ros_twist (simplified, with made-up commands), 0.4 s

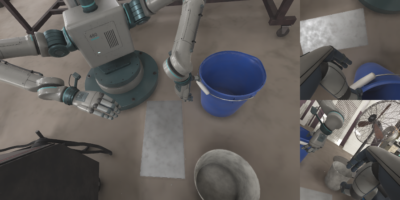R 481 -73 364, 31 46 -83, 59 59 55, 36, tips 15 22 122, 21 73 123, 4 73 123, -12 74 120, -28 76 107. L 482 266 275, -7 80 -60, 1 60 80, 63, tips 15 -8 122, 21 -87 123, 4 -87 123, -12 -88 120, -28 -88 105. Camera 825 2 833, -55 10 -83, 40 91 -15

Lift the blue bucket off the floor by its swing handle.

right_twist: {linear: {x: 0.000, y: 0.000, z: 0.001}, angular: {x: 0.00, y: 0.00, z: 0.00}}
right_gripper: {position: 0.036}
right_thumb: {thumb_x: 0.000, thumb_y: 0.000, thumb_z: 0.000}
right_index: {index_x: 0.000, index_y: 0.000, index_z: 0.000}
right_middle: {middle_x: 0.000, middle_y: 0.000, middle_z: 0.000}
right_ring: {ring_x: 0.000, ring_y: 0.000, ring_z: 0.000}
right_little: {little_x: 0.000, little_y: 0.000, little_z: 0.000}
left_twist: {linear: {x: 0.001, y: 0.013, z: -0.008}, angular: {x: 0.00, y: 0.00, z: 0.00}}
left_gripper: {position: 0.064}
left_thumb: {thumb_x: 0.000, thumb_y: 0.000, thumb_z: 0.000}
left_index: {index_x: 0.000, index_y: 0.000, index_z: 0.000}
left_middle: {middle_x: 0.000, middle_y: 0.000, middle_z: 0.000}
left_ring: {ring_x: 0.000, ring_y: 0.000, ring_z: 0.000}
left_little: {little_x: 0.000, little_y: 0.000, little_z: 0.000}
